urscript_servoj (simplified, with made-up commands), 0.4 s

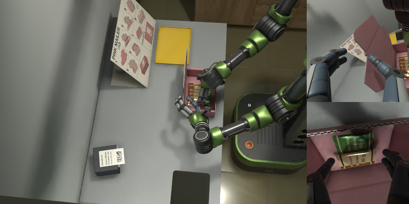R joints -44 19 65 -30 -102 -43, 475 77 54, 17 10 -98, 1 99 11, 114, tips 0 -66 145, 12 66 146, -12 66 146. L joints 28 8 82 60 -110 -48, 553 215 237, 59 -81 -2, -58 -41 -70, 52, tips 0 35 145, 12 -34 147, -12 -34 146. Torso joints 736. Base. Camera 518 962 1831, 10 -41 -91, -99 -10 -6
right: servoj([-0.7697, 0.3293, 1.1345, -0.5269, -1.7790, -0.7474])
right: rq_move(24)
right: set_thumb([0.000, -0.066, 0.145])
right: set_index([0.012, 0.066, 0.146])
right: set_middle([-0.012, 0.066, 0.146])
left: servoj([0.4882, 0.1321, 1.4369, 1.0491, -1.9200, -0.8311])
left: rq_move(150)
left: set_thumb([0.000, 0.035, 0.145])
left: set_index([0.012, -0.034, 0.147])
left: set_middle([-0.012, -0.034, 0.146])
set_torso([0.736])
set_base([0.000, 0.000, 0.0000])

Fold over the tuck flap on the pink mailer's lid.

right: servoj([-0.8313, 0.2066, 1.3327, -0.4901, -1.8586, -0.7125])
right: rq_move(8)
right: set_thumb([0.000, -0.070, 0.146])
right: set_index([0.012, 0.069, 0.147])
right: set_middle([-0.012, 0.069, 0.147])
left: servoj([0.3676, 0.1356, 1.4246, 1.0388, -1.8622, -0.8797])
left: rq_move(148)
left: set_thumb([0.000, 0.036, 0.145])
left: set_index([0.012, -0.035, 0.147])
set_base([0.000, 0.000, -0.0001])
